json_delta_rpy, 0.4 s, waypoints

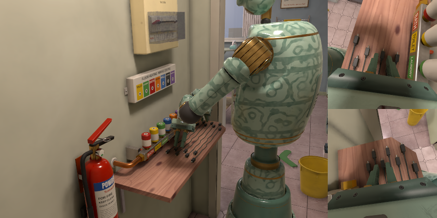R 380 -261 49, 0 -59 -81, -100 0 0, 20. L 381 106 46, -1 58 -81, 100 0 -1, 24. Base. Camera -127 1197 615, 45 -84 -31, -89 -46 -4

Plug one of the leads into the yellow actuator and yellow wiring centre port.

{"right": {"position": {"x": -0.8, "y": -12.7, "z": -31.1}, "rotation": {"roll": 0.0, "pitch": 0.0, "yaw": -0.5}, "grip": 0.17}, "left": {"position": {"x": 2.0, "y": 11.9, "z": -28.8}, "rotation": {"roll": 0.6, "pitch": -0.5, "yaw": -0.1}}}
